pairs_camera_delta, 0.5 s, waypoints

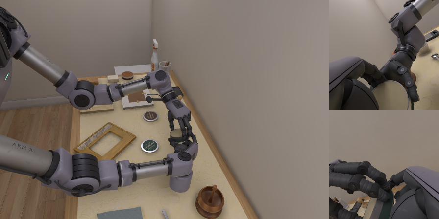R 65 119 959, -43 -42 80, 90 -17 39, 49, tips 14 4 125, 24 91 126, 5 45 63, -12 43 56, -28 40 51. L 60 96 955, 13 93 36, -57 -23 79, 72, tips 15 -3 125, 24 -90 125, 5 -91 125, -11 -40 59, -27 -38 54. Base. Camera 1585, 5 -78 -62

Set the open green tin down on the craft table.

R: position x=+8 y=+5 z=-16 rotation rx=+0.0 ry=+0.0 rz=+0.0 grip=+3 thumb thumb_x=+0 thumb_y=-2 thumb_z=+0 index index_x=+0 index_y=+2 index_z=+1 middle middle_x=+0 middle_y=+0 middle_z=+0 ring ring_x=+0 ring_y=+0 ring_z=+0 little little_x=+0 little_y=+0 little_z=+0 | L: position x=+0 y=+0 z=+0 grip=-15 thumb thumb_x=+2 thumb_y=-33 thumb_z=-3 index index_x=-1 index_y=+17 index_z=-1 middle middle_x=+0 middle_y=+18 middle_z=-2 ring ring_x=+0 ring_y=-2 ring_z=-3 little little_x=+0 little_y=-2 little_z=-3 | base forward=+0 left=+0 turn_left=+0.0
